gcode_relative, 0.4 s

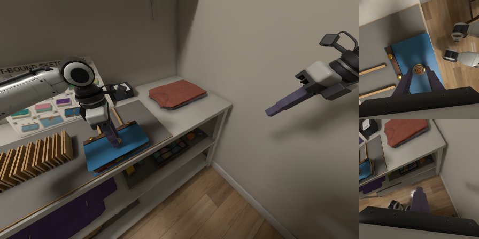R 457 -343 186, 31 33 -89, 10 -94 -31, 0. L 474 223 71, 0 -1 -100, -92 -39 0, 47. Base. Camera 154 -6 436, 75 -5 -66, -7 -100 0

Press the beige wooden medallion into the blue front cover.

T1 G91 G1 X0.0 Y0.0 Z0.0 A0.0 B0.0 C0.0 S0.2
T2 G91 G1 X0.0 Y0.1 Z3.3
